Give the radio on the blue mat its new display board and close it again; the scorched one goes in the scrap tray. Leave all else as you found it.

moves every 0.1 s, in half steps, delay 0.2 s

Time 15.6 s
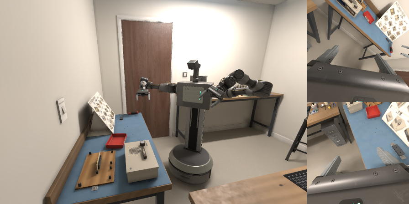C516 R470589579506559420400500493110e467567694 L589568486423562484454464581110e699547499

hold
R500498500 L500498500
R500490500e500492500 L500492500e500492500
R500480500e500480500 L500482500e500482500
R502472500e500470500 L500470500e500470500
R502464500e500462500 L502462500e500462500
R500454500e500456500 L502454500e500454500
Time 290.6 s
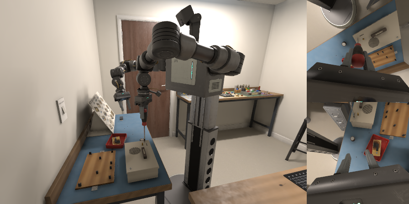C516 R448580479534582455420500440044e433506569 L483575430499600500462500408029e508483380

L500508500500618500500e500486508
L500506500500632500500e499478512
L500506500500636500500
L500506500500634500500
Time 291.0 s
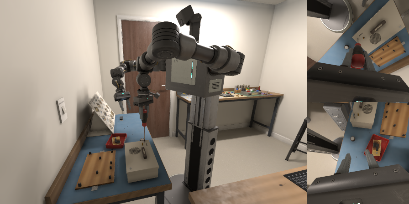C516 R448580479534582455420500440044e433506569 L483576430499600500426500433029e508482380

L500506502500632500500
L500506502500634500500
L502506500502634500500
L502506500502634500500
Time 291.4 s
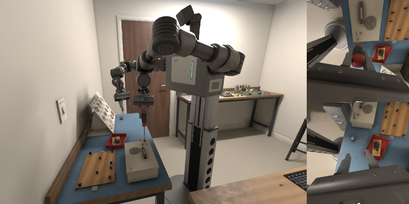C516 R448580479534582455420500440044e433506569 L483576430500600500404500527029e508477383

L502506500502632500500
L502506500500634500500
L502506500502634500500e501478516
L502506500502634500500
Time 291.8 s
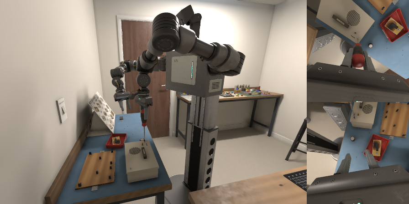C516 R448580479534582455420500440044e433506569 L483576430501600500451500587029e508474384

L502506500500634500500
L502506500500636500500
L500506500502634498500e499482520
L500506500502634498500
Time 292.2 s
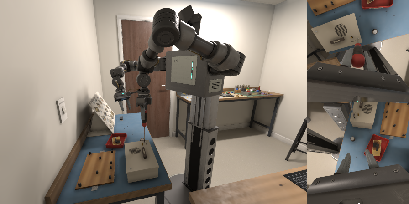C516 R448580479534582455420500440044e433506569 L483576430500600499548500588029e508468389

L502506500500634500500
L502506500500634500500e500500502
L500506500500634498500
L500506498502632498500
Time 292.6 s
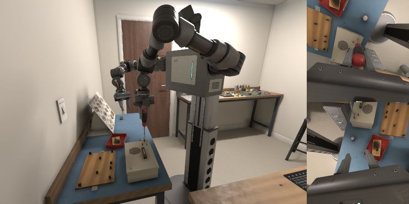C516 R448580479534582455420500440044e433506569 L483576430500600499599500517029e508465392

L500506498502606498500e500498500
L502506500500558500500
L502506500500522500500
hold
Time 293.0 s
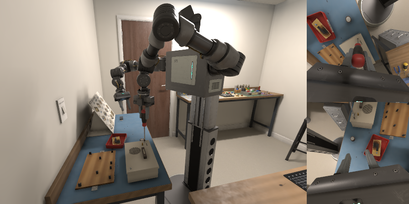C516 R448580479534582455420500440044e433506569 L483576430500600499582500443029e508464392

hold
L500498500500490498500
L500490500500472498500
L500490500500432498500
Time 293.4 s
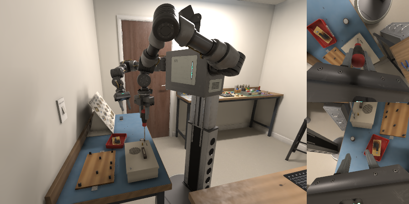C516 R448580479534582455420500440044e433506569 L483576430499600499580500440029e509464392

L502494500502396500500
L504498500500372500500
L502500500500368500500e499518482
L500500500500368500500
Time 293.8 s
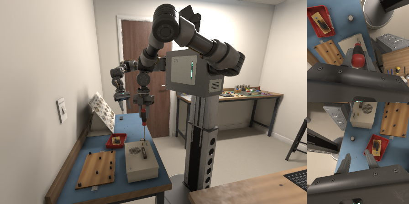C516 R448580479534582455420500440044e433506569 L483575430501600499597499476029e509466390

L500500502500368500500
L500498502500368500500
L500500502500370500500
L500500500498370500500e499518488
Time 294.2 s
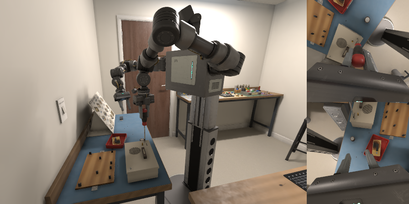C516 R448580479534582455420500440044e433506569 L483575430501600500572499570029e508471385

L500500500498368500500
L498498500500368500500
L498500500500366500500
L500500500500368500500e498522490
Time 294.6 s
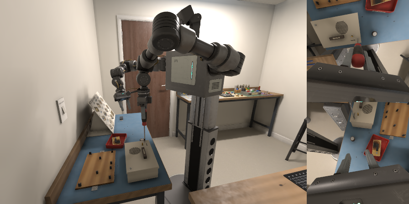C516 R448580479534582455420500440044e433506569 L483575430501600500503500600029e508474384

L500500500500368500500
L500500498500366500500
L500500500500368500500e501518488
L500500498500368500500e500506498
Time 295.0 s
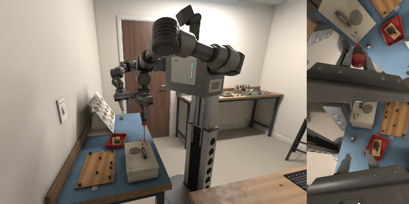C516 R448580479534582455420500440044e433506569 L483575431500600501417500556029e508481380

L500498500500370500500e500492504
L500498500500368500500
L502498500500368500500e500500498
L502500498500368500500e500494504
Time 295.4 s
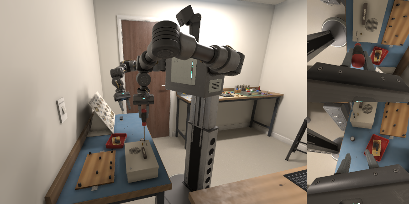C516 R448580479534582455420500440044e433506569 L483575430499600500402499481029e508481380

L502502498500378500500
L500508500
L500514500502492500500e498508502
L500512500502558500500e500494504
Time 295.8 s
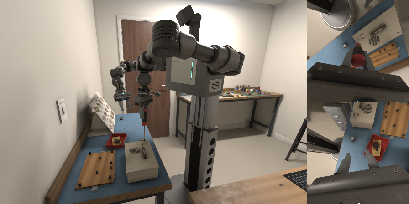C516 R448580479534582455420500440044e433506569 L483575430499600499452499412029e508481380

L500508500500604500500e500486506
L500508500500626500500e500484510
L500506500500634500500e499484512
L500506500500634500500
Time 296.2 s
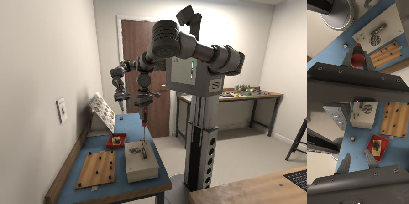C516 R448580479534582455420500440044e433506569 L483576430499600500425500434029e508479381

L500506502500636500500
L500506500500634500500
L502506500500632502500
L502506500502634502500
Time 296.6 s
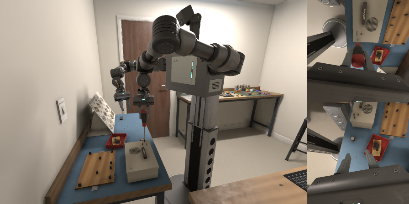C516 R448580479534582455420500440044e433506569 L483576430500600501400500506029e508477383

L500506500500634500500
L500506502500634500500
L500506500500634500500e501476516
L502506500502636500500
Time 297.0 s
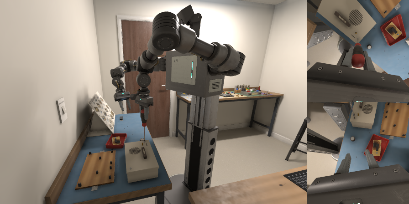C516 R448580479534582455420500440044e433506569 L483576430501600500451500587029e508472386

L502506500502636500500
L502506500502634500500
L500506500502634500500e501478522
L500506500502636500500
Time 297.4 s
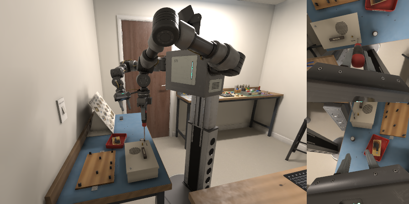C516 R448580479534582455420500440044e433506569 L483576430501600499538500593029e508468389

L502506500500634500500e498498506
L502506500500632500500
L500506500500634498500
L500506498502634498500e500498504
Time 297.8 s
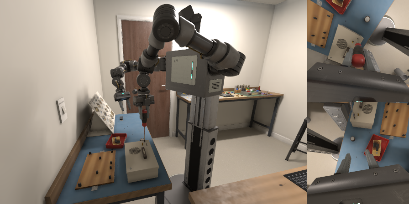C516 R448580479534582455420500440044e433506569 L483576430500600499596500528029e508465392

L500506500502626500500e498514492
L502506500500584500500
L502506500500538498500
hold
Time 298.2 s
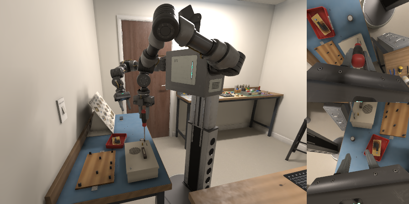C516 R448580479534582455420500440044e433506569 L483576430500600499589500454029e508465392

hold
hold
L502498500502490500500
L502490500502472500500
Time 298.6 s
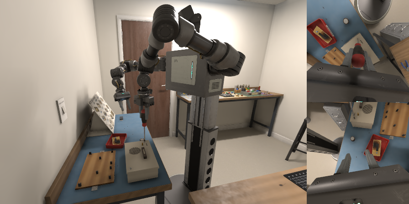C516 R448580479534582455420500440044e433506569 L483577430500600499580500440029e508465392

L500490500502434498500
L500494500500398498500
L502498500500374500500
L502498502500370500500
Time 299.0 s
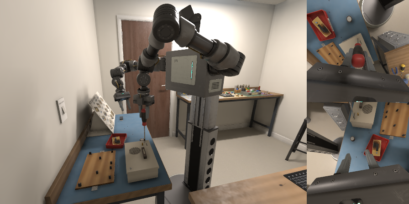C516 R448580479534582455420500440044e433506569 L483575430501600500597499476029e509466389

L502500500500368500500
L500500500500368500500
L500500502500366500500e499520488
L500500502500368500500
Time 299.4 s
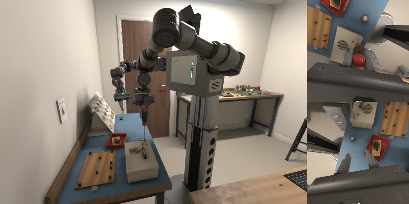C516 R448580479534582455420500440044e433506569 L483575430501600500579499561029e508472385

L500500500498368500500
L500500500500368500500
L500500500500370500500
L498500500500370500500e498518490
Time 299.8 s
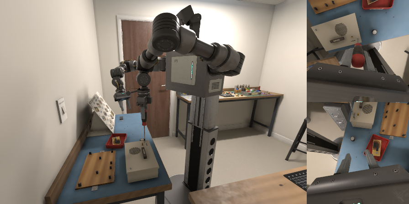C516 R448580479534582455420500440044e433506569 L483575430501600500513500599029e508475383

L500500500500368500500
L500498500500368500500
L500500500500366500500
L500500500500366500500e500504500
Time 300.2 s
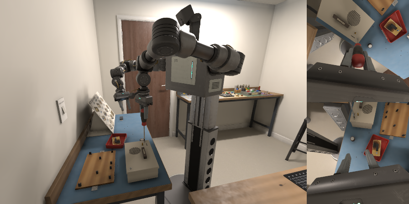C516 R448580479534582455420500440044e433506569 L483575431500600501424499565029e508481380

L500500500500368500500e500492504
L500498500500370500500
L500498500500368500500e500500500
L500500498500366500500e500494504
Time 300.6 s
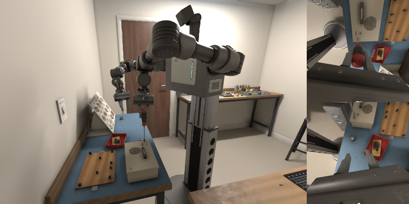C516 R448580479534582455420500440044e433506569 L483575430499600500402499481029e508481380

L500500498500370500500
L502500498502378500500e500510494
L502508500
L502514500500492500500
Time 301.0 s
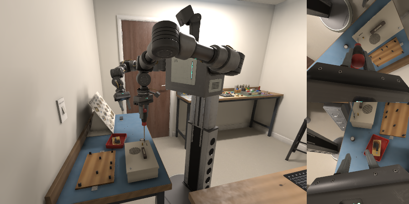C516 R448580479534582455420500440044e433506569 L483575430499600500452499412029e508482380

L500512500500560500500
L500508500500604500500
L500508500500626500500e499482512
L500506500500632500500
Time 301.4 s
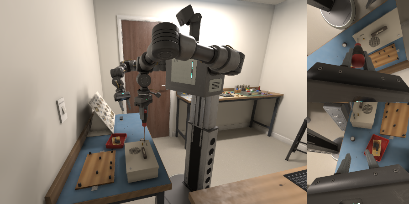C516 R448580479534582455420500440044e433506569 L483577430499600500433500426029e508482380

L500506500500634500500
L500506500500634500500
L500506500500634500500
L500506500500634500500
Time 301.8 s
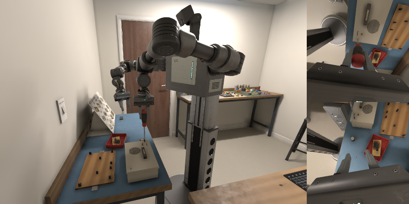C516 R448580479534582455420500440044e433506569 L483577430500600501400500506029e508478382

L502506500500634502500
L502506500500636502500
L502506500500636500500
L500506500500634500500e499480516
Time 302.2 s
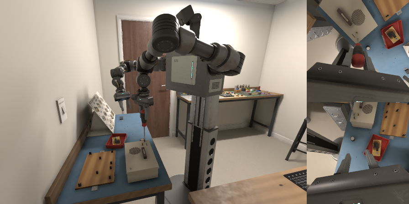C516 R448580479534582455420500440044e433506569 L483577430500600500433500574029e508475384

L500506500502634500500
L500506500502634500500
L500506500502634500500e501478520
L500506500502634500500
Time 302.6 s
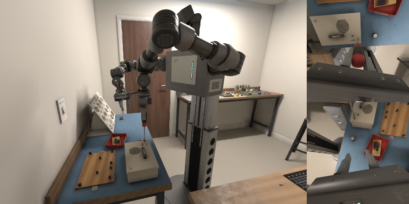C516 R448580479534582455420500440044e433506569 L483577430501600500516500599029e508471386

L500506500500634500500
L502506500500636500500
L500506500502634500500e500496504
L500506500502634500500
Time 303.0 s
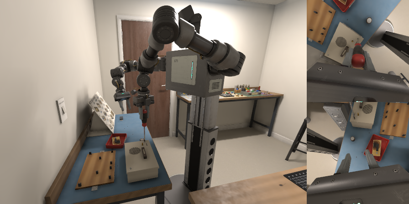C516 R448580479534582455420500440044e433506569 L483577430500600499592500539029e508466391

L500506500502634498500e500500502
L500506500500628500500
L500506500500584500500
hold
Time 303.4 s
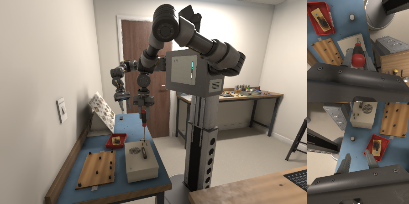C516 R448580479534582455420500440044e433506569 L483577430500600499593500462029e508465392

hold
hold
L502498500502490500500
L502490500500474500500
